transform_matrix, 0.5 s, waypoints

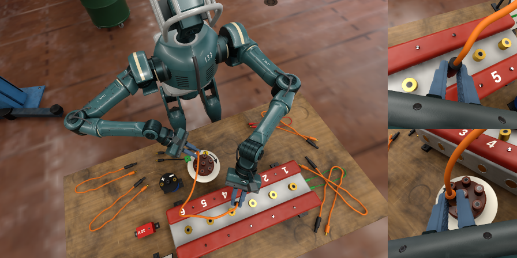R 428 -115 984, 51 62 -60, 77 -63 0, 14. L 658 -45 1003, 58 -41 -70, -58 -82 0, 15. Base. Camera 662 -157 1711, -43 9 -90, 34 94 -7
right matrix: 0.380 0.774 0.507 0.428 0.464 -0.633 0.619 -0.115 0.800 0.000 -0.600 0.984; gripper: 0.014
left matrix: 0.573 -0.577 0.582 0.658 -0.407 -0.817 -0.409 -0.045 0.711 -0.003 -0.703 1.003; gripper: 0.015
base: 0.000 0.000 0.000

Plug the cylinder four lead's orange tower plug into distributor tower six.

right matrix: 0.379 0.765 0.521 0.430 0.458 -0.644 0.613 -0.125 0.804 0.006 -0.594 0.969; gripper: 0.000
left matrix: 0.572 -0.573 0.587 0.679 -0.403 -0.820 -0.408 -0.062 0.715 -0.003 -0.699 0.971; gripper: 0.000
